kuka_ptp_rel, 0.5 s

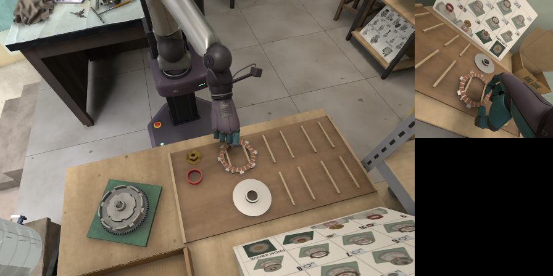R joints 15 10 30 106 -33 34 44, 539 80 62, 0 0 -100, 99 -14 0, 18, tips 16 24 106, 17 70 108, 6 43 74, -10 40 66, -21 39 60. Torso joints 475. Camera 911 -68 689, -53 11 -84, 29 95 -6

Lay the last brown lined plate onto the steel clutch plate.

PTP_REL {A1 -0.79, A2 0.66, A3 0.19, A4 0.72, A5 -2.38, A6 -0.53, A7 2.95}
GRIP(17.6)
